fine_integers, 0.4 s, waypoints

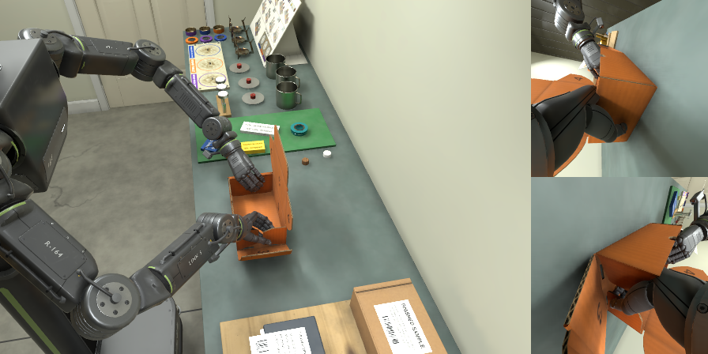R 567 -93 24, 75 -15 -64, -3 97 -26, 0, tips 13 32 105, 18 46 105, 3 43 105, -10 40 101, -23 42 91. L 555 103 28, 56 -12 -82, -3 99 -16, 4, tips 10 -33 102, 17 -48 104, 3 -50 105, -11 -52 102, -24 -54 92. Base. Camera 493 -759 889, 8 72 -69, 99 -13 -2
56673,-9286,2418,-1675,22759,-2827,0,1259,3223,10479,1774,4573,10548,313,4319,10521,-1023,3950,10122,-2264,4168,9132,55451,10293,2757,-982,25431,-1965,416,1000,-3251,10231,1735,-4840,10414,323,-5014,10454,-1061,-5179,10191,-2418,-5378,9206,0,0,0

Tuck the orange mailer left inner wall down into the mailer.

56828,-9366,2108,-1670,22543,-2839,684,1265,2783,10490,1705,5136,10558,250,4920,10515,-1022,4573,10115,-2306,4793,9128,55548,10269,1720,-949,25232,-1883,0,1557,-5472,9183,1712,-3702,9962,327,-4316,10159,-1044,-4936,10105,-2282,-5028,9135,-3,-6,-4
